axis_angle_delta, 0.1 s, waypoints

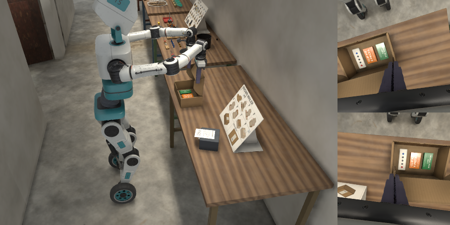R 569 -109 1019, -4 0 -100, 9 100 -1, 2. L 563 115 1016, -4 1 -100, 16 99 0, 2. Base. Camera 60 -1769 2039, 15 79 -60, 98 -19 -1

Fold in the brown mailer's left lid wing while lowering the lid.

right position: -2.0 0.4 -1.0; rotation: -0.02 -1.00 -0.09 11.5; gripper: 0.4
left position: -2.3 -1.6 -1.0; rotation: -0.08 -0.65 0.76 17.1; gripper: 0.4
base: 0.0 0.0 0.0
